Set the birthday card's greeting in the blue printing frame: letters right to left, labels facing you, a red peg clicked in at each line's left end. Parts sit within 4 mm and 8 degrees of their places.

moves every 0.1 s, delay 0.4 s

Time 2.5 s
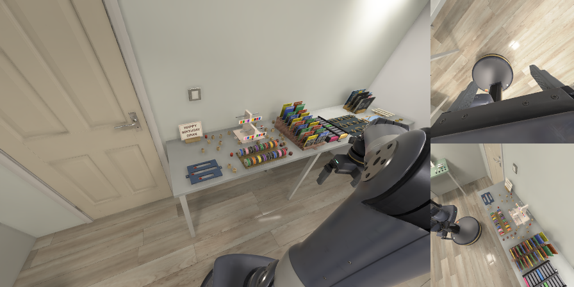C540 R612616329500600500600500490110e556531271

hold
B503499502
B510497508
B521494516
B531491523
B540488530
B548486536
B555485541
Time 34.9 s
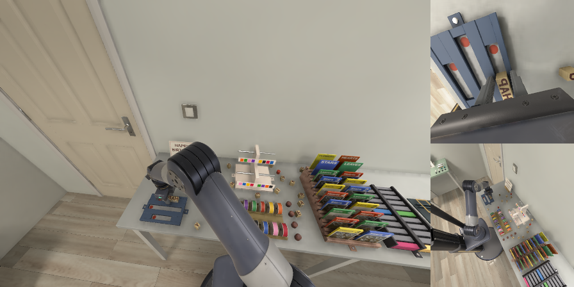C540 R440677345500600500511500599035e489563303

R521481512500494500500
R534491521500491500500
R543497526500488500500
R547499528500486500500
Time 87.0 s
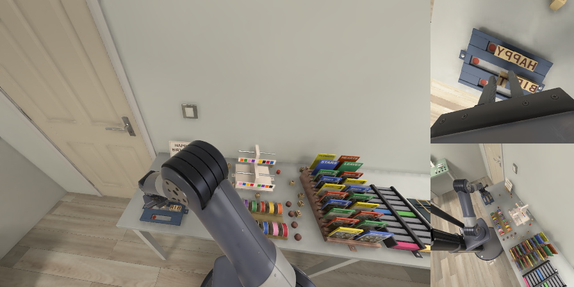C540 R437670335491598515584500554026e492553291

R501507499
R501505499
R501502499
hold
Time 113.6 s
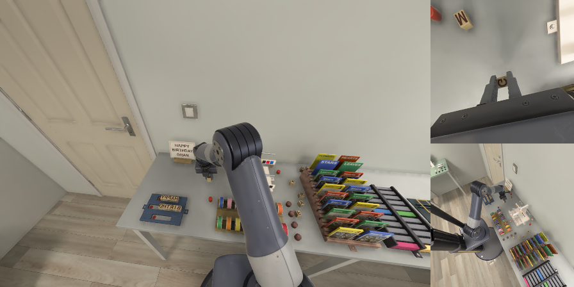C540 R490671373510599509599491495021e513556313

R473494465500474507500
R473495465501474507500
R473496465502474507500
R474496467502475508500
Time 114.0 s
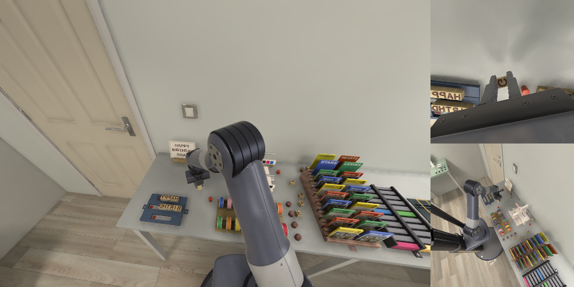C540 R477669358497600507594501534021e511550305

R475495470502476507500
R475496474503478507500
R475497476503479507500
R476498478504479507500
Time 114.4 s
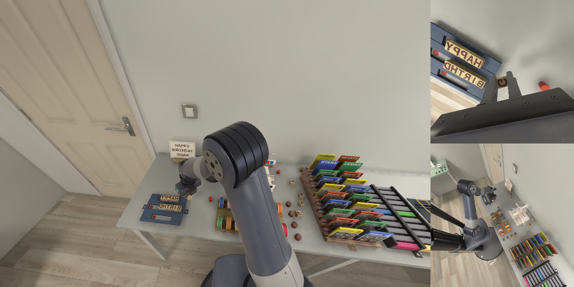C540 R464667343484599506573508568021e509546297

R475499479505479507500
R478502480506480506500
R481506481508481506500
R487507485508485505500
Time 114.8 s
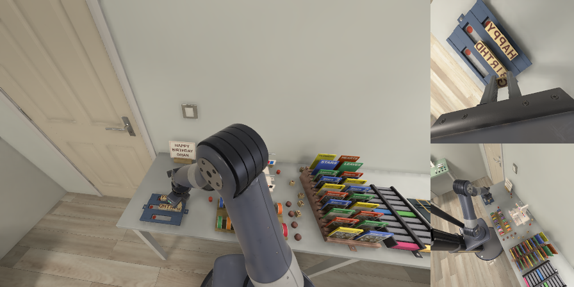C540 R453666332473596503546510588021e507544292

R493505491505490503500
R498502496502495501500
hold
hold
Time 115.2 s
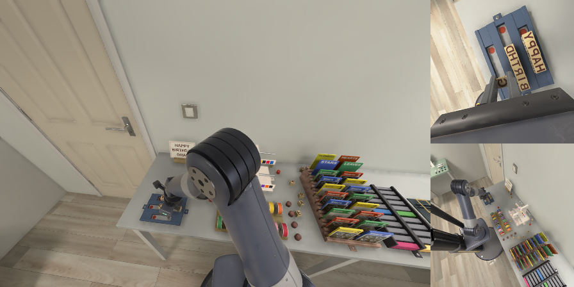C540 R444667324463593504518503598021e504544289

hold
R500505500
R499510500
R500512500
R501511499
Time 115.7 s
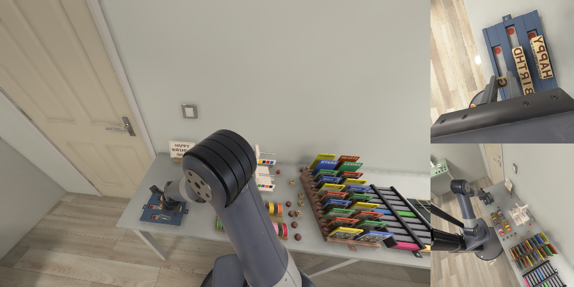C540 R443669322462592504511501599021e502545289

R502509499501500501500
R503508499
R504506499500500500500
R503504499
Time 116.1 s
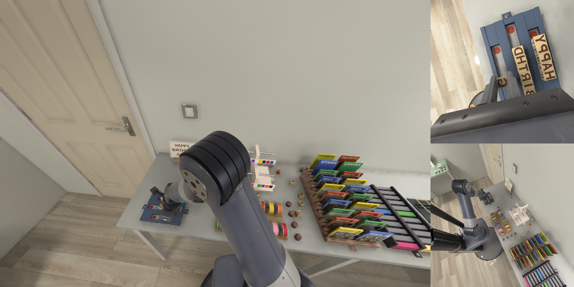C540 R442672322462592504511501599021e500547291

R502503500
R502503500
hold
R502501499
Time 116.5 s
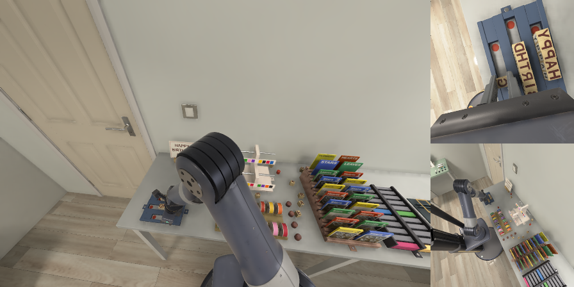C540 R443676322461592505511500599021e499549292

hold
hold
R502501499500500500515
R502500499
R502499499
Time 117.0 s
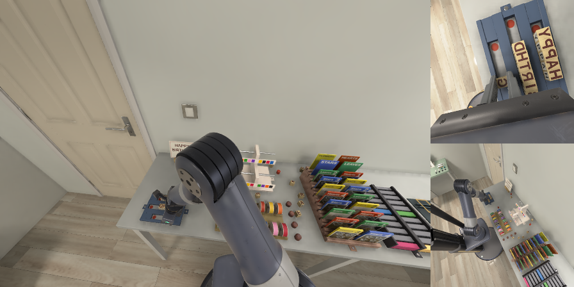C540 R443677322461592504511500599021e498549293

hold
R501496499
R501490500
R502477500
R506466501499501499500
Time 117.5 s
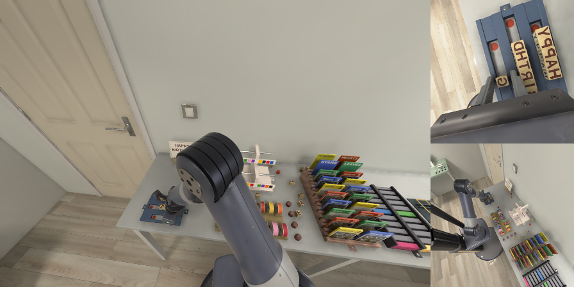C540 R443677322461592505511500599036e498549293

R519466503498505497500
R534472506496509496500
R549485508495512495500
R560495510494515493500
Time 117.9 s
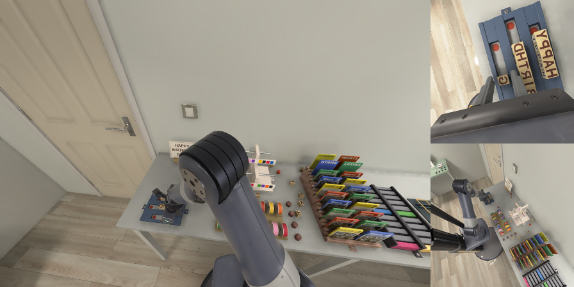C540 R444672322461592504511500599036e501546290

R565500510494517492500
R566500510494517492500
R566501510494517492500
R567501511495517492500
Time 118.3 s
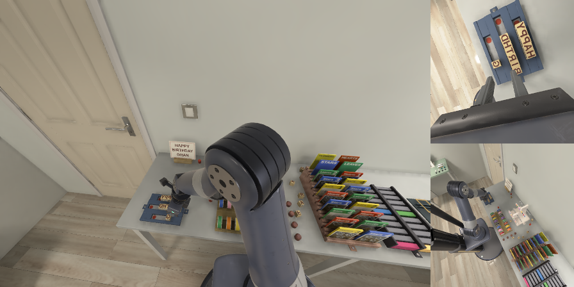C540 R457660325466594504523504597036e513539285

R566500511496518491500
R566500511496518491500
R566501511497517491500
R566501511498517491500
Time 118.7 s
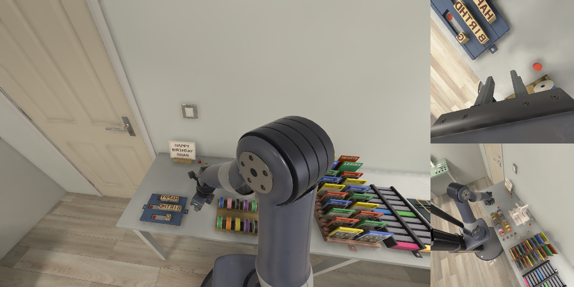C540 R485660329478598502547509588036e524536285

R566500511498518491500
R567500511499518491500
R566500512500517491500
R566500512500518491500
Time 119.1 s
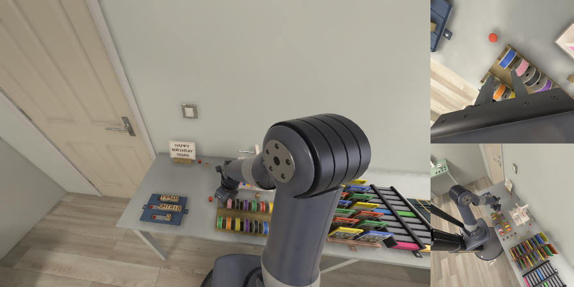C540 R513661335490600500570507572036e533534286

R565500511500518491500
R566500511500518490500
R566500512501517490500
R567500512502517490500
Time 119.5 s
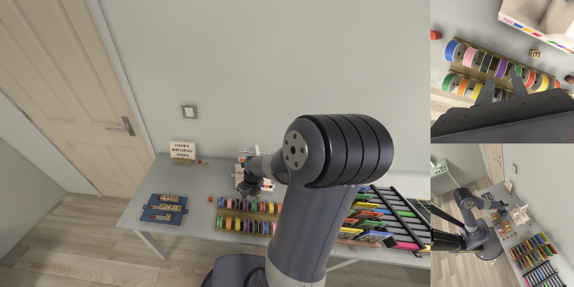C540 R542661340503600500586498551036e541535288

R566500512503517491500
R566500512503517491500
R565500512504517490500
R560502511504516490500
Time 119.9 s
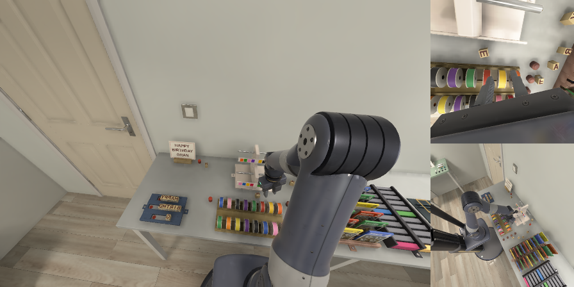C540 R570660345515599497596486526036e550537293

R546509508503511493500
R531516506502507495500
R515517503502504497500
R504514501501501499500
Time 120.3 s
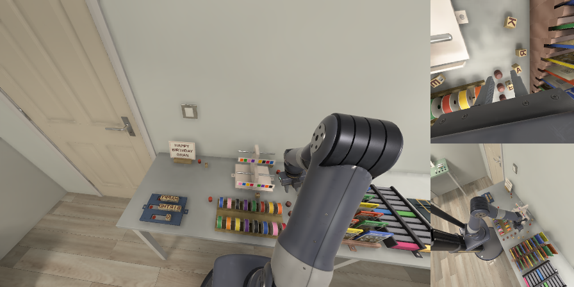C540 R598660349527596496596473500036e560542299

R500508500
hold
hold
hold
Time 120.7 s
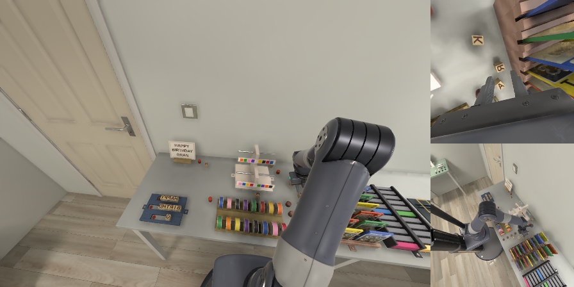C540 R612666352534594495593466487036e567548304

R502508499
R505517499500501500500
R507521498
R507520498
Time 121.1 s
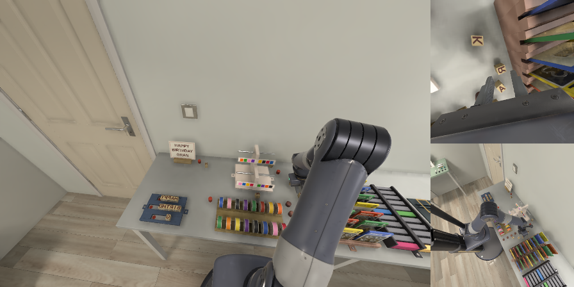C540 R612668352534594495593466487036e568549306

R505515498
R503509499
hold
R500501499
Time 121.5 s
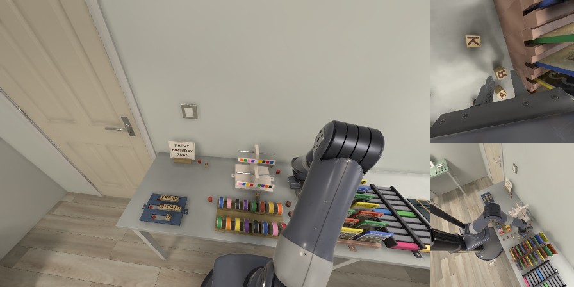C540 R615675352534594495593466486036e570552309

R500500499
hold
R500499499500500500464
hold
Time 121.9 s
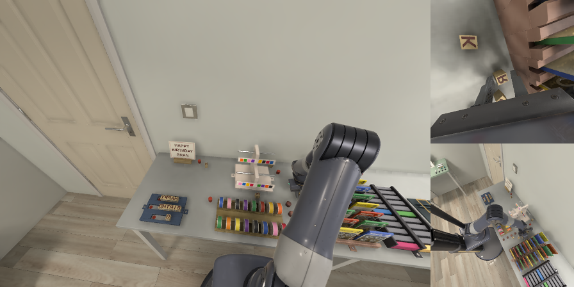C540 R616679352534594495593466486036e572555311

hold
hold
hold
hold
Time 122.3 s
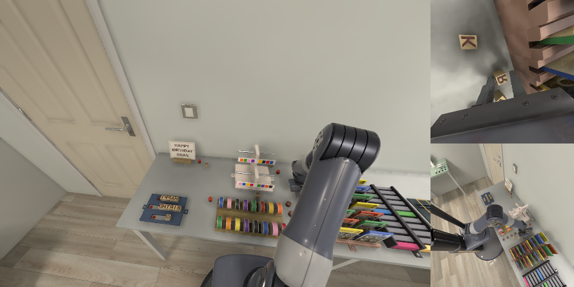C540 R616679352534594495593466486028e572555311

hold
R497500500
R493497500500501501500
R482490499502503501500
R471483498503505501500
R461479497503507501500
